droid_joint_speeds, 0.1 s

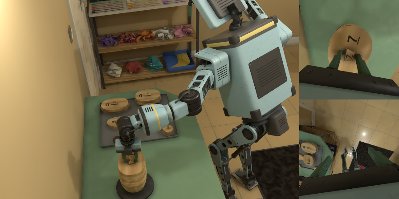R joints 140 19 -77 75 -73 114 -118, 513 -102 462, 0 0 -100, 0 -100 0, 110. L joints 107 127 -92 59 100 -85 -103, -24 831 199, 0 -1 -100, -57 -82 0, 42. Torso joints 409. Base. Camera -1004 1352 1395, 66 -44 -61, -60 -79 -8

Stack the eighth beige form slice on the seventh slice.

[0.00, 0.01, 0.00, 0.01, 0.00, 0.00, 0.00, 0.00, -0.18, 0.11, 0.27, 0.31, 0.02, -0.13, 0.22, 0.62, 0.000, 0.000, 0.000, 0.00]
